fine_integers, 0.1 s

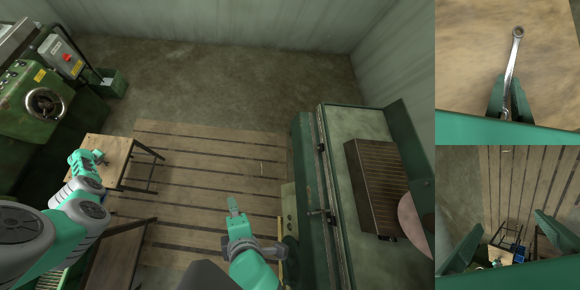R 237 -38 1073, 27 22 -94, -61 -72 -34, 104. L -5 797 634, -1 42 -91, 100 1 0, 13. Base. Camera 245 34 1552, 29 22 -93, 60 -80 0
23698,-3797,107259,-26502,9835,-2524,10400,-488,79711,63440,-19678,-19924,-4337,1313,0,0,0

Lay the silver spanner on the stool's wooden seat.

23700,-3779,107242,-26502,9831,-2525,10400,-488,79714,63030,-19676,-19918,-4343,0,-1,-14,-1
